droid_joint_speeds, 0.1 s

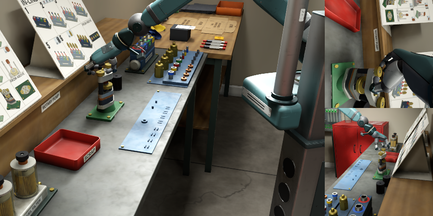R joints -64 43 85 6 -41, 373 628 966, 47 6 -88, -11 99 1, 23, tips 16 21 107, 16 73 108, 6 43 74. Torso joints 637. Base. Camera -978 822 1472, 86 -27 -42, -29 -96 3

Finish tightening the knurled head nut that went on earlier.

[0.00, 0.00, 0.00, 0.00, 0.00, 0.81, 0.015, 0.046, -0.001, 0.014, -0.040, 0.001, 0.000, 0.000, 0.000, 0.000, 0.000, 0.000, 0.00]
